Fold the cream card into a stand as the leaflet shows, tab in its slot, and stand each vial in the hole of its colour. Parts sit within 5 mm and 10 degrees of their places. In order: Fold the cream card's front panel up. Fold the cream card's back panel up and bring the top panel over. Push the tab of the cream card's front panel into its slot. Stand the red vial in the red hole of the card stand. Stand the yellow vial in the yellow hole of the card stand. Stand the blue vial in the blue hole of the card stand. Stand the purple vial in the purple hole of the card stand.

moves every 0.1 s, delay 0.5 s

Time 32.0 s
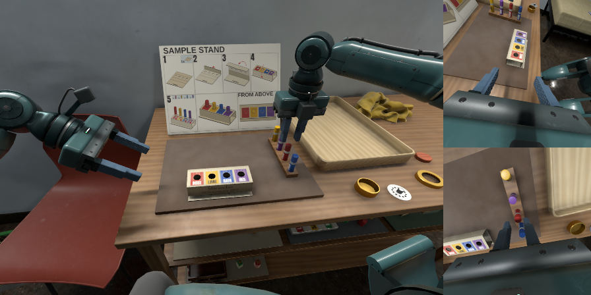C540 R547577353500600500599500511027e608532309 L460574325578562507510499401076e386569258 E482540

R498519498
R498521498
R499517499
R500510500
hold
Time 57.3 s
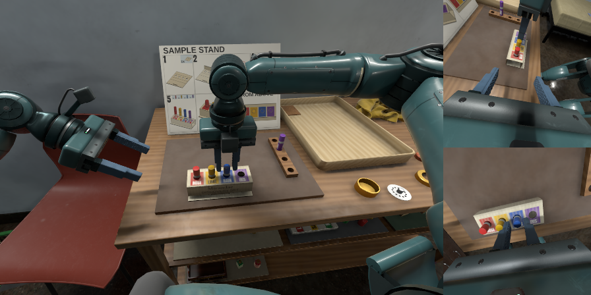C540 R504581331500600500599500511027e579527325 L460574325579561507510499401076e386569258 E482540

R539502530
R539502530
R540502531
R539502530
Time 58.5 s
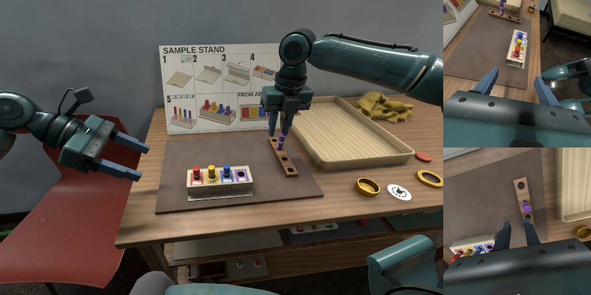C540 R541577360499600500599501511027e601530314 L460573325579561507510499401076e386569258 E482540

hold
hold
hold
R499509500
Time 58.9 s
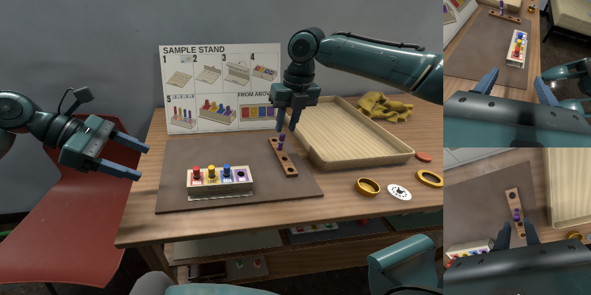C540 R546577364500600500599500511027e602530314 L460573325579561507510499401076e386569258 E482540

R499519500
R500522500
R500518500
R500511500
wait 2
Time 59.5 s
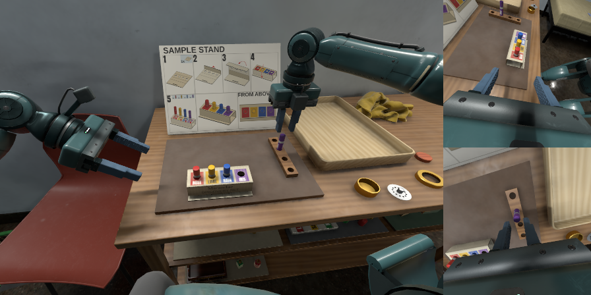C540 R546577364500600500599500511027e602531314 L460573325579561507510499401076e386569258 E482540

hold
R500499500500500500483
hold
R500500500
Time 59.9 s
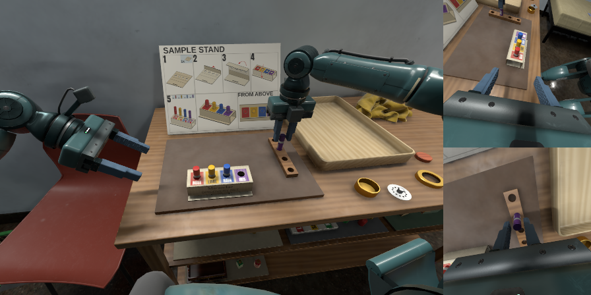C540 R546586364500600500599500511027e602534314 L460573325579561507510499401076e386569258 E482540

hold
hold
hold
R500495500
R500484500
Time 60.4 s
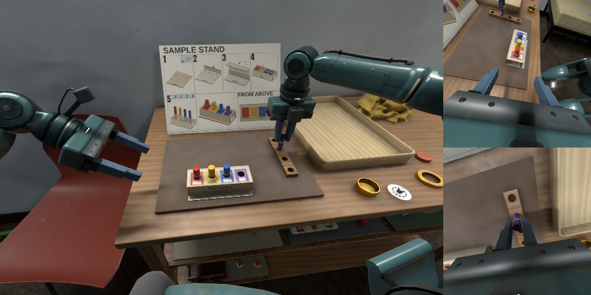C540 R546586364500600500599500511016e602534314 L460573325579561507510499401076e386569258 E482540

R498475499
R497471498
R492475493e496487501
R485483486
R477491478
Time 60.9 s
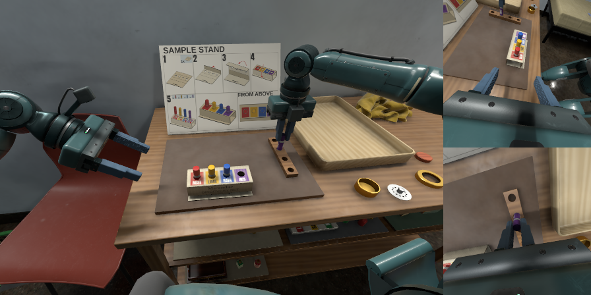C540 R546584364500600500599500511015e602533314 L460573325579561507510498401076e386569258 E482540

R471497472499500500500
R467500468
R464500466
R464500466
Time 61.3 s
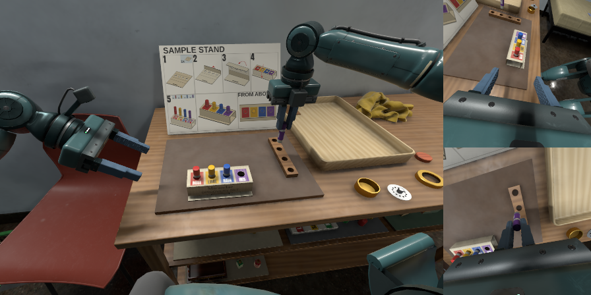C540 R544574362499600500599500511015e601529314 L460573325579561507510498401076e386569258 E482540

R466500467e482491509
R470500471
R477501478
R485505485
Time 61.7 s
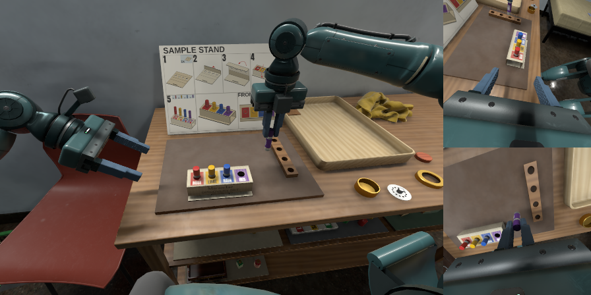C540 R530572349500600500599500511015e598527316 L460574325579561507510498401076e386569258 E482540

R491509492
R496509497
hold
hold
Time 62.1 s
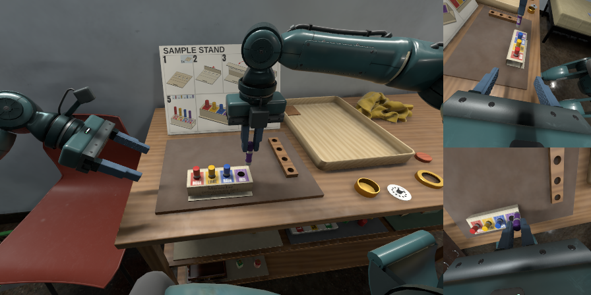C540 R517572335500600500599500511015e591524320 L460574325579561507510499401076e386569258 E482540

hold
hold
hold
R500500500
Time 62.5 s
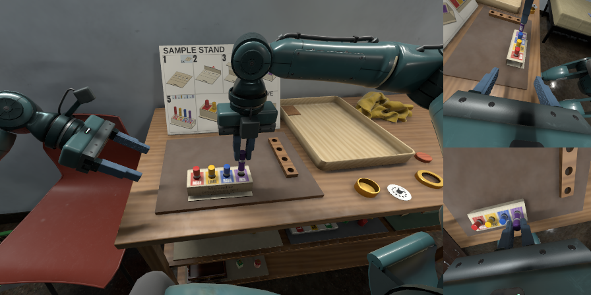C540 R513575332500600499599500511015e587525322 L460574325579561507510498401076e386569258 E482540

R500501499
hold
R501502500
R501504500
R500505500
R499505500
R499505500
R500505500
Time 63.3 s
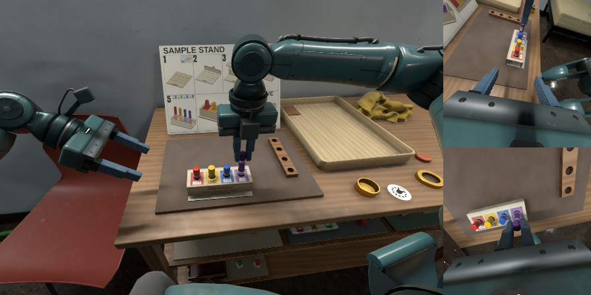C540 R513575332500600499599500511015e588525322 L460574325579561507510499401076e386569258 E482540

R500505500
R500505500
R500505500
R501506500
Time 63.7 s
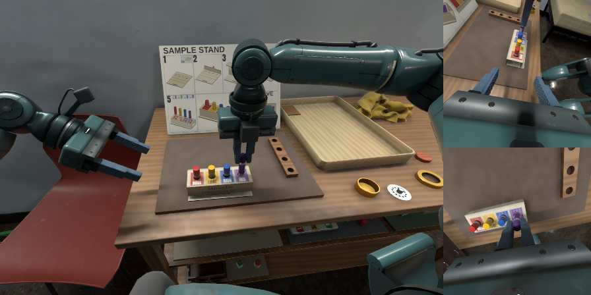C540 R513577332500600499599500511015e588526322 L460574325579561507510499401076e386569258 E482540

R501506500
R500505500
R499505500
R500505499
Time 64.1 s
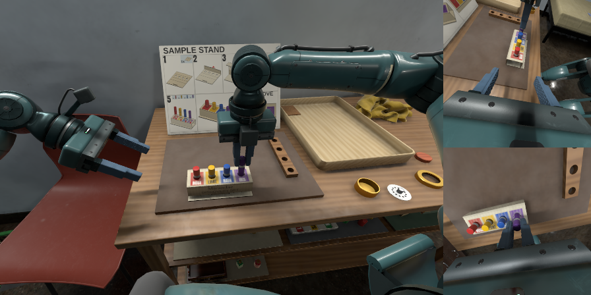C540 R513580332500600499599500511015e588527322 L460574325579561507510499401076e386569258 E482540

R500505499
R500505500
R500505500
R500504500
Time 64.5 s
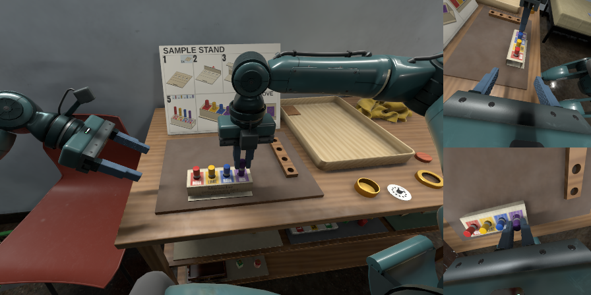C540 R513582332500600499599500511015e588528322 L460574325579561507510499401076e386569258 E482540

hold
hold
hold
R500500500500500500512
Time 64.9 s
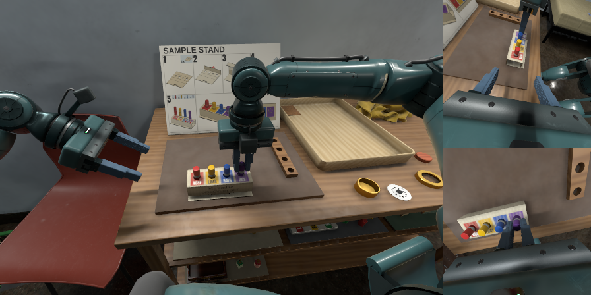C540 R513584332500600499599500511015e588529322 L460574325579561507510499401076e386569258 E482540

hold
hold
hold
R500495500
R500485500
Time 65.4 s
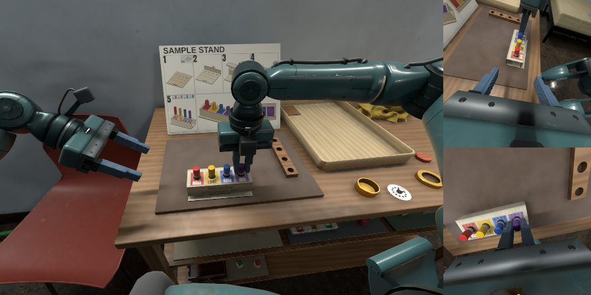C540 R513585332500600499599500511015e588530322 L460574325579561507510499401076e386569258 E482540

R501475500
R504469501e502485496
R511467502e507486493
R520470502e516490489
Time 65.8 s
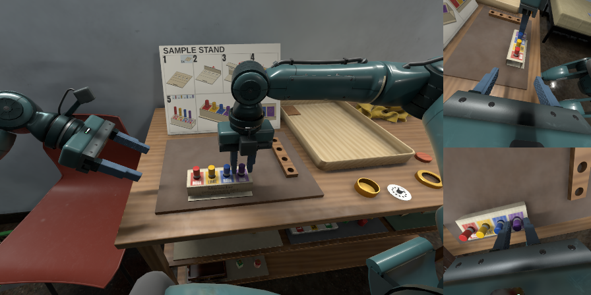C540 R513585332500600499599500511027e588530322 L460574325579561507510499401076e386569258 E482540

R527472502
R529473503
R526478503
R520483502
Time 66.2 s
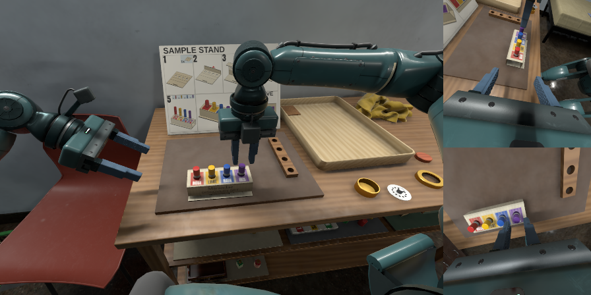C540 R514576332500600499599500511027e589526321 L460574325579561507510498401076e386569258 E482540

R513489501
R506495501
hold
hold
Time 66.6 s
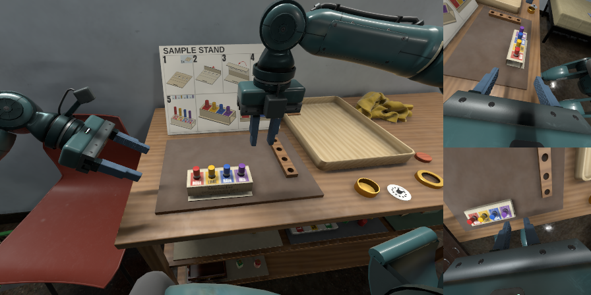C540 R525563333500600500599500511027e597523316 L460574325579561507510499401076e386569258 E482540

hold
hold
hold
hold
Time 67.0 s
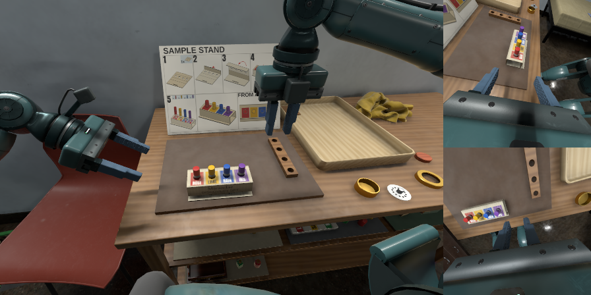C540 R531558333500600500599500511027e601522313 L460574325579561507510499401076e386569258 E482540

hold
hold
hold
hold
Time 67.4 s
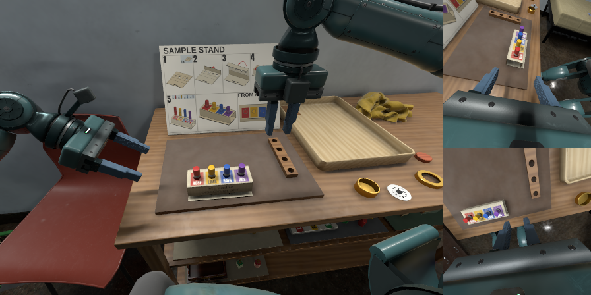C540 R531558334500600499599500511027e601522313 L460574325579561507510499401076e386569258 E482540

hold
hold
hold
hold
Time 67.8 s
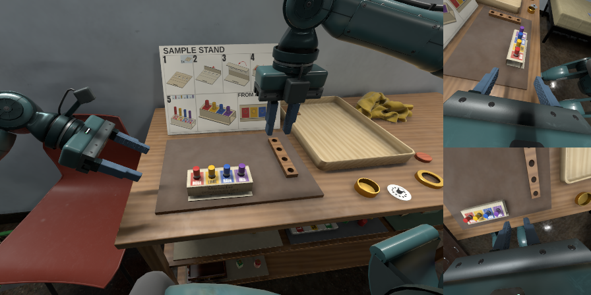C540 R531558334500600499599500511027e600522313 L460574325579561507510499401076e386569258 E482540

done
